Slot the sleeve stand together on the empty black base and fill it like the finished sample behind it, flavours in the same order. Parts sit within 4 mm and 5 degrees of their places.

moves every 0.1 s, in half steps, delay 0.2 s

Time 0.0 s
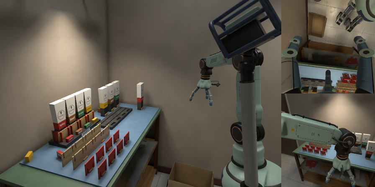C517 R610603564500600501437501422142t500418647i571541647m429541647e629524480

hold
R500496500
R500486500e502486499
R500472500e503472501
R500462500e504462500
R500452500e503460498
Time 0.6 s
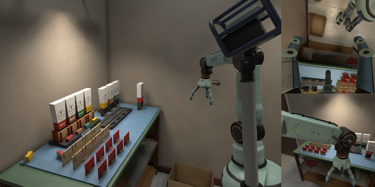C517 R610600564500600501437501422142t500418647i571541647m429541647e629521480

R498448501e503460498
R498454501e503460501
R500458500e503460501
R500458500e502460499
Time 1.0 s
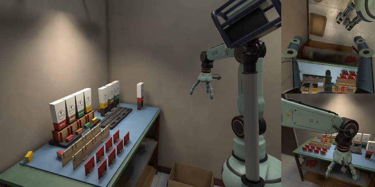C517 R610590564500600501437501422142t500418647i571541647m429541647e630513480

R500462500e502460499
R498462501e501460502
R499460503e501458502
R501456502e502456499
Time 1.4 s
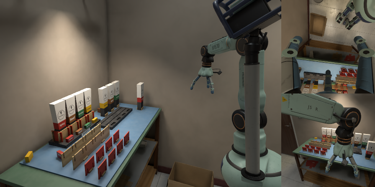C517 R610581564500600501437501422142t500418647i571541647m429541647e630504480

R500456500501500502500e502454499
R498460501e503454501
R500462500e501452502
R500468500e502452503
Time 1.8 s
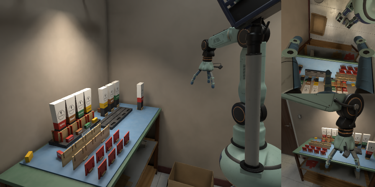C517 R610571564499600501437501422142t500418647i571541647m429541647e631494480

R500478500499500498500e501456506
R502492499e500474504
hold
R502502496
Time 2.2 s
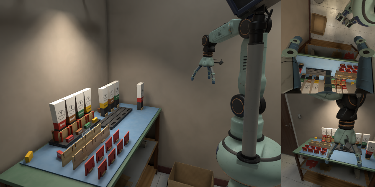C517 R610566565500600501437501422142t500418647i571541647m429541647e631485481

hold
hold
hold
B507499504
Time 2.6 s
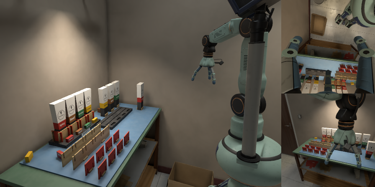C517 R610567564500600501437501422142t500418647i571541647m429541647e631486481

B520497512
B536494521
B548493528
R493502508 B555492531
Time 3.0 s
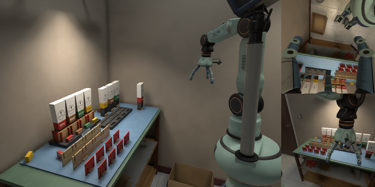C517 R603566568499600501440501420142t500418647i571541647m429541647e626486486

B553492531
B546493527
B533495520
B518497511
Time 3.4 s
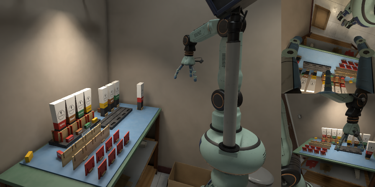C517 R578567583500600501448501415142t500418647i571541647m429541647e609486502

hold
hold
B500500500
B503500502
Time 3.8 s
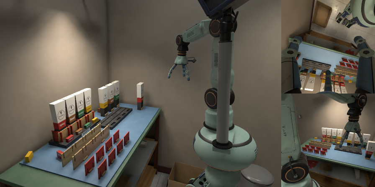C517 R574567584500600501449501414142t500418647i571541647m429541647e606486505

B505499503
B506499503
B506499503
B507499504
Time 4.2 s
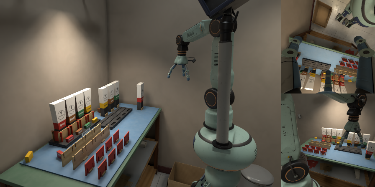C517 R572567585500600501450501414142t500418647i571541647m429541647e605486506

B508499504
B509498505
B509498505
B509498506
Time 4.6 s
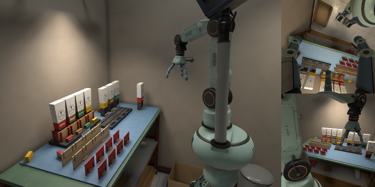C517 R568567587500600501451501413142t500418647i571541647m429541647e602486508

B509499506
B510499506
B511498506
B511498506
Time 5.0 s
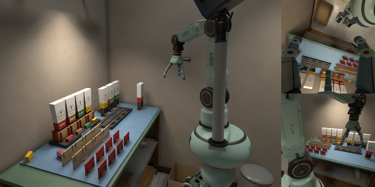C517 R564567589500600501452501412142t500418647i571541647m429541647e599486510

B511498506
B510498506
B510498506
B510499506
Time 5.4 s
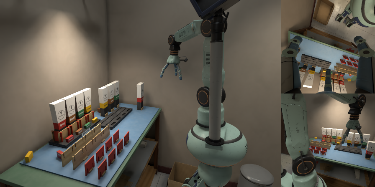C517 R558567591500600501454501411142t500418647i571541647m429541647e595486513

B510499506
B509498506
B509498505
B508498505
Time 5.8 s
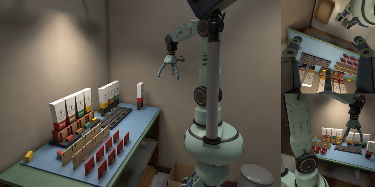C517 R554567593500600501456501410142t500418647i571541647m429541647e592486516

B508499504
B507499504
B506499503
B505499503
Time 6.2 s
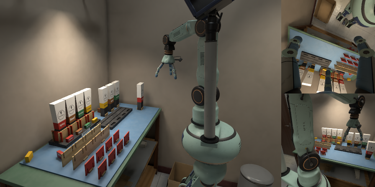C517 R550567594500600501457501410142t500418647i571541647m429541647e589486518

B504500503
hold
B501500501
hold
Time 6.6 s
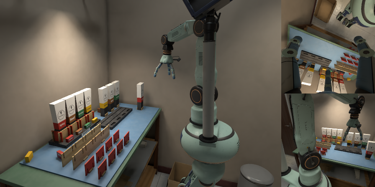C517 R548567595500600501458501409142t500418647i571541647m429541647e588486518

hold
B501499500
hold
B502500501
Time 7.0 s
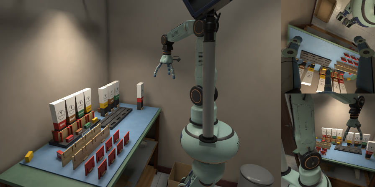C517 R548567595500600501458501409142t500418647i571541647m429541647e587486519

hold
B502500501
B502499501
B503499502
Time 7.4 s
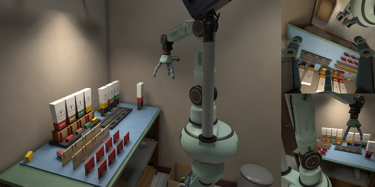C517 R547567595500600501458501409142t500418647i571541647m429541647e587486519

B503499502
B503500502
B503500502
B504500502
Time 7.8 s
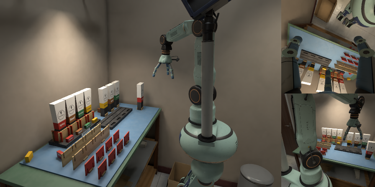C517 R546567596500600501458501409142t500418647i571541647m429541647e586486520

B504499502
B504499503
B505499503
B505499503
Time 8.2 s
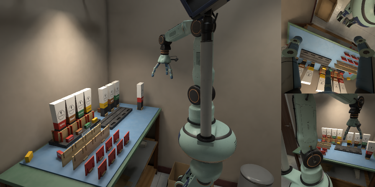C517 R544567597500600501459501409142t500418647i571541647m429541647e584486521

B505499503
B505499503
B505499503
B505499503
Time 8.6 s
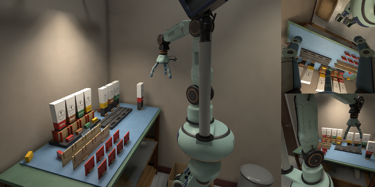C517 R541567597500600501460501408142t500418647i571541647m429541647e583486522

B505499503
B505499503
B506499503
B506499503
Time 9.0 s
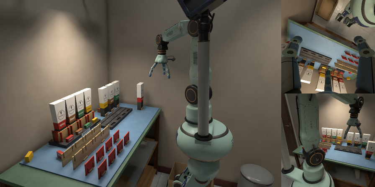C517 R539567598500600501461501408142t500418647i571541647m429541647e581486523

B505499503
B505499503
B499500499
hold
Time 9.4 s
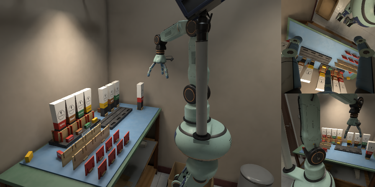C517 R536567599500600501461501408142t500418647i571541647m429541647e579486525

hold
hold
hold
hold
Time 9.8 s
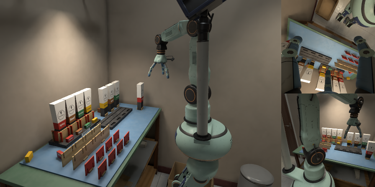C517 R537567599499600501461501408142t500418647i571541647m429541647e580486524

hold
hold
hold
hold
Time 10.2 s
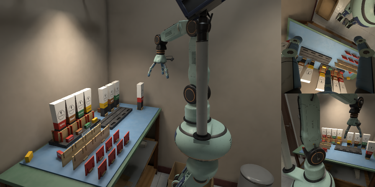C517 R537567599499600501461501408142t500418647i571541647m429541647e579486524

hold
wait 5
B498500499
B496501498
B495501497
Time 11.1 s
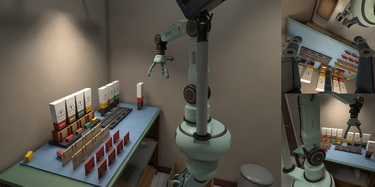C517 R537567599500600501461501408142t500418647i571541647m429541647e580486524

B495501497
B502500501
B513502509
B526505519
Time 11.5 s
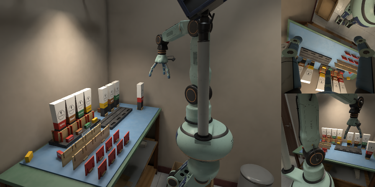C517 R539566598499600501461501408142t500418647i571541647m429541647e581486523

B535508526
B537508526
B528506520
hold
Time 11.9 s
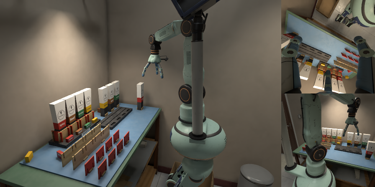C517 R520567598500600501467501406142t500418647i571541647m429541647e568486526

hold
hold
hold
hold
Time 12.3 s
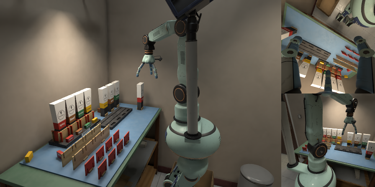C517 R517567597499600501468501405142t500418647i571541647m429541647e565486526

hold
hold
R498500501t500501500i499500500m501500500
R471508514501506502500t500512500i490494500m510494500
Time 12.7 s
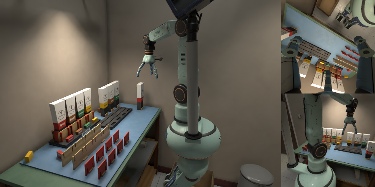C517 R517567597499600501468501405142t500418647i571541647m429541647e565486526

R440520527500516504500
R414530539500532509500t500510499i491495499m509495499
R402534546502544512500t500507499i492495499m508495499
R394534548503552517500t500506500i496498500m504498500
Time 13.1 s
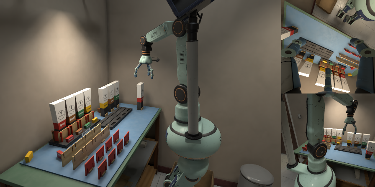C517 R505570602496600501456499410123t500430647i560535647m440535647e559487534

R392534549501554518500i499500500m501500500
R391536550499556519500t500501501i490494501m510494501
R391538550497556520500t500499500i498499500m502499500
R392536549497556520500t500501500i497498500m503498500
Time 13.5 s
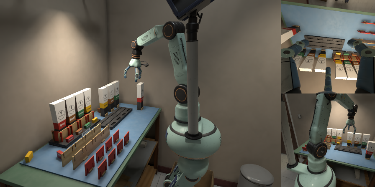C517 R482578613486599505425493434111t500436647i555532647m445532647e546492547

R392534549496556521500t500513500i487492500m513492500
R392534549494556522500t500502500i502501500m498501500
R393536551492554523500
R393536551490554524500
